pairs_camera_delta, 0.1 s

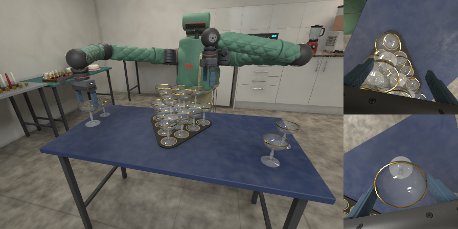R -404 -51 839, 3 91 41, -88 -17 44, 91. L 190 -173 906, 3 91 42, 10 41 -91, 102. Base. Camera 1220, -3 -91 -42

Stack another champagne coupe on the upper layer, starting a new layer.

R: position x=+44 y=-32 z=-7 rotation rx=+0.2 ry=+0.1 rz=-0.2 grip=-4 | L: position x=+43 y=+17 z=-20 rotation rx=+0.0 ry=+0.1 rz=-0.2 | base forward=+0 left=+0 turn_left=+0.0
